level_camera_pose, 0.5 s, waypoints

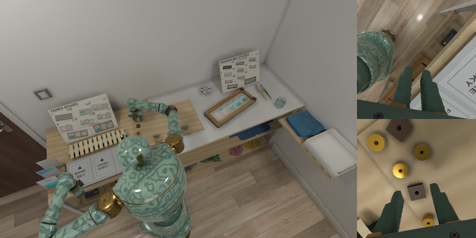R -347 1313 921, 1 100 0, 100 -1 1, 41. L -606 1236 329, -1 100 0, -74 0 67, 14. Base. Camera 1382, -1 82 58, 100 1 0
R413828480501600500600499501041 L348809332499600500426500567014 B500500500

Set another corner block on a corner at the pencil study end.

R412841475501600500600499503041
